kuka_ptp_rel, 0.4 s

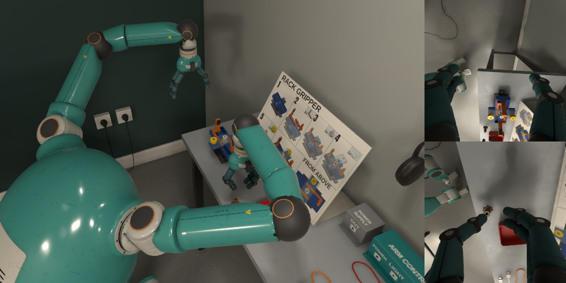R joints 142 86 -89 122 112 -88 89, 442 -218 78, 0 1 -100, 91 -41 0, 27, tips 0 -23 145, 12 22 146, -12 22 146. L joints 152 63 -104 75 -61 93 21, 599 196 152, 0 0 -100, 95 -32 0, 123, tips 0 71 146, 12 -70 146, -12 -70 146. Torso joints 270. Base. Camera -137 -699 946, 51 53 -68, 72 -69 0

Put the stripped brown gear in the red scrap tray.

R: PTP_REL {A1 2.59, A2 2.11, A3 -1.59, A4 4.85, A5 1.12, A6 0.45, A7 2.58}
R: GRIP(27.3)
L: GRIP(123.0)
